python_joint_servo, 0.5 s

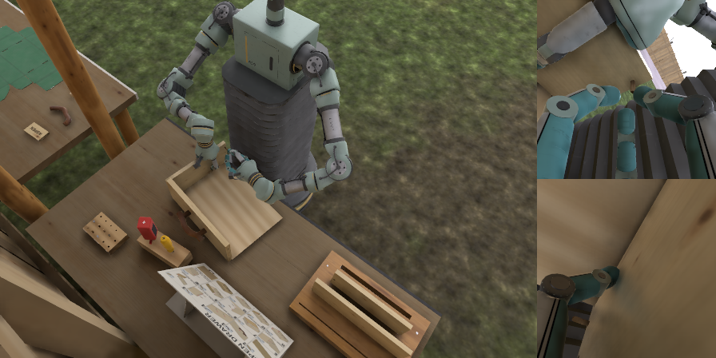R joints 57 12 -71 99 105 -130 -134, 438 1 808, 1 2 -100, -20 -98 -2, 8, tips 0 -15 146, 5 9 143, -5 9 142. L joints 47 48 -81 94 -39 64 -130, 375 66 872, -22 -97 -8, -3 -8 100, 16, tips 0 16 146, 14 -8 147, -13 -8 146. Torso joints 356. Base. Camera 992 710 2141, -42 -31 -86, -62 79 2
right.servo_j([0.995, 0.207, -1.235, 1.727, 1.839, -2.268, -2.339])
right.gripper.move(0.008)
right.move_thumb(0.000, -0.015, 0.146)
right.move_index(0.005, 0.009, 0.143)
right.move_middle(-0.005, 0.009, 0.142)
left.servo_j([0.827, 0.844, -1.408, 1.638, -0.676, 1.116, -2.262])
left.gripper.move(0.016)
left.move_thumb(0.000, 0.016, 0.146)
left.move_index(0.014, -0.008, 0.147)
left.move_middle(-0.013, -0.008, 0.146)
torso.move(0.356)
base.move(0.000, 0.000, 0.000)

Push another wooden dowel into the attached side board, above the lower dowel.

right.servo_j([0.998, 0.211, -1.241, 1.733, 1.839, -2.262, -2.329])
right.gripper.move(0.052)
right.move_thumb(0.000, 0.027, 0.109)
right.move_index(-0.033, -0.019, 0.091)
right.move_middle(0.031, -0.019, 0.094)
left.servo_j([0.833, 0.864, -1.402, 1.645, -0.677, 1.133, -2.262])
left.move_index(0.014, -0.008, 0.146)
